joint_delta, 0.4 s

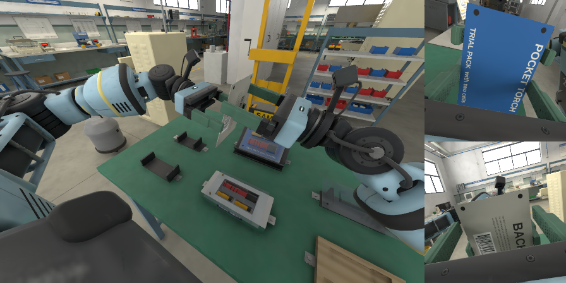R joints 100 17 -60 104 -71 19 -31, 473 143 1155, 2 98 18, 100 -2 -1, 110. L joints -55 113 95 108 165 -53 109, 474 165 1109, -2 -98 -18, -100 2 1, 101. Torso joints 356. Base. Camera 204 45 1268, 66 41 -63, 53 -85 0

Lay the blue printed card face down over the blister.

R499501502500501502498488 L500500500500500500500496 B500500500
